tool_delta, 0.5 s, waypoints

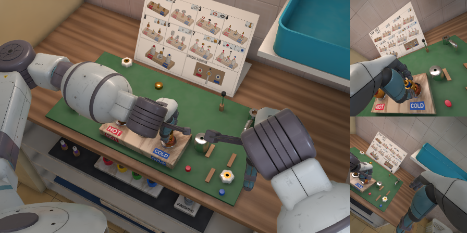R 168 679 403, 0 100 0, 39 0 92, 119, tips 21 -14 152, 30 130 154, 6 130 155. L -35 945 647, 0 100 0, -17 0 -98, 26, tips 21 -33 153, 34 -79 155, 8 -81 155. Base. Camera 1043, -1 80 60, 100 1 0

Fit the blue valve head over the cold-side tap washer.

R500500499t500500500 L503503503500500500486t502479494i498512497m500510497 B500500500
